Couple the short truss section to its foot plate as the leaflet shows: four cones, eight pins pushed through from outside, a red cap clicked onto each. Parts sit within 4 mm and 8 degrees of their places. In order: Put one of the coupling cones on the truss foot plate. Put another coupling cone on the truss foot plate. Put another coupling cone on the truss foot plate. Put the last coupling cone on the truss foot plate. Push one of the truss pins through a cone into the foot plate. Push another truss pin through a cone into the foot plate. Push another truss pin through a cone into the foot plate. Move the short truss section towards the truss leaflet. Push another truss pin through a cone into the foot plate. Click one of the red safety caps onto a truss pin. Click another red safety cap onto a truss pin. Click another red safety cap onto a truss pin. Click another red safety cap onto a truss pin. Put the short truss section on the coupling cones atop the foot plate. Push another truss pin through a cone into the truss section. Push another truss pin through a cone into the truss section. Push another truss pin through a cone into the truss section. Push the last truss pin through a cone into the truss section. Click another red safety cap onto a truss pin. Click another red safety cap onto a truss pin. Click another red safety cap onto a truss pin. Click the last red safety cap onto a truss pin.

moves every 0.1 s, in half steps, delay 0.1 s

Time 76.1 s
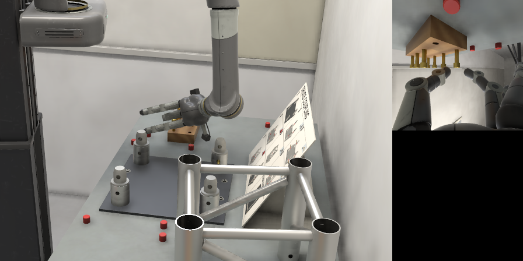C524 R488668659445547569420495440030t500472676i530624657m500525678r470622659e508540624

R500514500t500508498i500498502m500489497r500501499
Rt500503500i500501500m500498500r500503497
Rt500503499m500497499
Rt500513496i500497502m500483494r500501499
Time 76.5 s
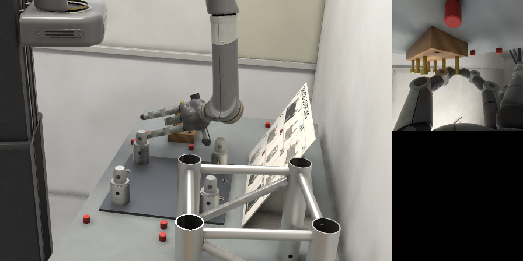C524 R488672659445547570420496440014t500480676i530624657m500517677r470621660e509543624

Rt500523490i500494506m500467484r500498502
Rt500527486i500491507m500460477r500494505
Rt500525487i500492506m500463479r500493506
Rt500523489i500492506m500465481r500492506
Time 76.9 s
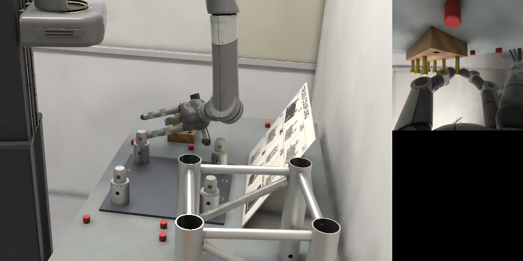C524 R488672659445547569420496440009t500482675i530619662m500515677r470619662e509543624

Rt500522490i500492505m500466482r500494504
R500498500t500521490i500492505m500467483r500495504
R500488500i500494504m500468483r500495503
R498476499t500521491i500493504m500468484r500495503
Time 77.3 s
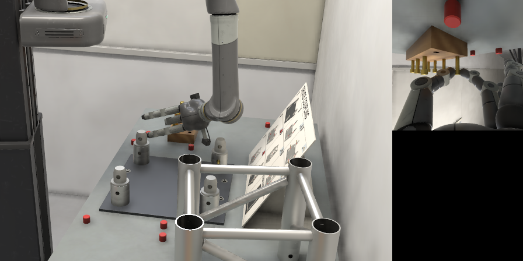C524 R488672659445547569420496440009t500483675i530607670m500515677r470610669e509543624

R500462500t500520491i500495503
R500450500i500497501m500469484r500496502
R500446500i500498501r500496502
R498452499498502499500
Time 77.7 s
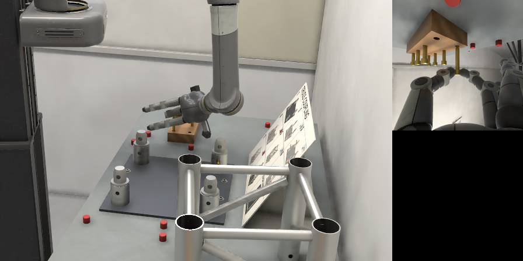C524 R488664659446547570420496440009t500483675i530601674m500515677r470604672e508535624

R490474497488508493500i500497501m500470485r500496502
R481496494477514487500
R476504494471516486500
R476506494471518486500t500519491i500497501r500497501
